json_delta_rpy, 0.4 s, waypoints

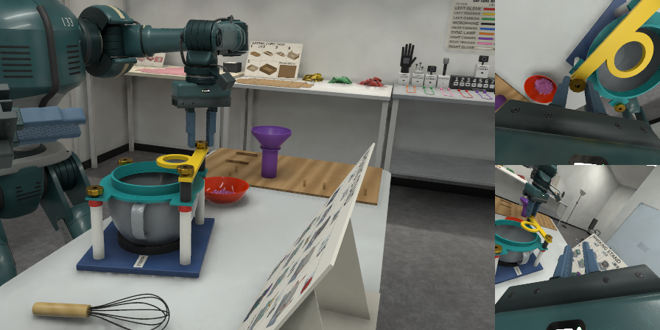R 569 -218 307, 24 97 -1, 69 -16 71, 20. L 449 145 200, 0 0 -100, -45 -89 0, 29. Base. Camera 1096 -540 439, -58 76 -29, 79 62 4

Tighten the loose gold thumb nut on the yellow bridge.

{"right": {"position": {"x": 0.0, "y": 0.4, "z": -0.2}, "rotation": {"roll": -0.1, "pitch": 0.0, "yaw": 0.0}}, "left": {"position": {"x": 0.1, "y": 1.0, "z": -0.1}, "rotation": {"roll": 0.3, "pitch": 0.4, "yaw": -2.0}, "grip": 0.40}}
